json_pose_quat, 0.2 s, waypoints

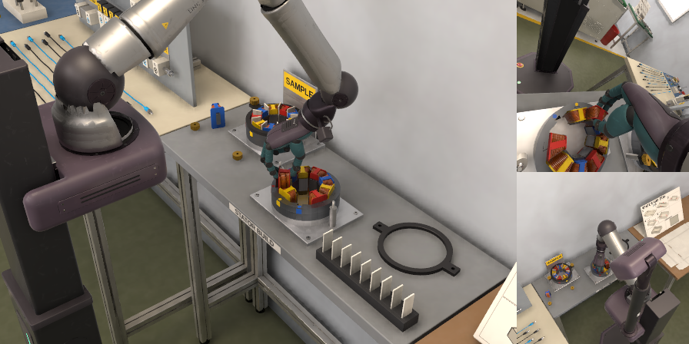R 451 -23 954, 5 7 -100, -77 64 0, 20, tips 16 27 124, 24 62 126, 7 62 125, -10 42 56, -22 42 51. Base. Camera -268 -969 1806, 46 67 -58, 81 -58 -2
{"arm": {"position": [0.451, -0.023, 0.954], "rotation": [0.039, -0.423, 0.905, 0.018], "gripper": 0.020, "thumb": [0.016, 0.027, 0.124], "index": [0.024, 0.062, 0.126], "middle": [0.007, 0.062, 0.125], "ring": [-0.010, 0.042, 0.056], "little": [-0.022, 0.042, 0.051]}, "base": [0.000, 0.000, 0.000]}

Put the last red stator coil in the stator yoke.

{"arm": {"position": [0.451, -0.023, 0.952], "gripper": 0.005, "thumb": [0.018, 0.048, 0.118], "index": [0.022, 0.050, 0.122], "middle": [0.005, 0.053, 0.121], "ring": [-0.010, 0.041, 0.057], "little": [-0.021, 0.041, 0.051]}}
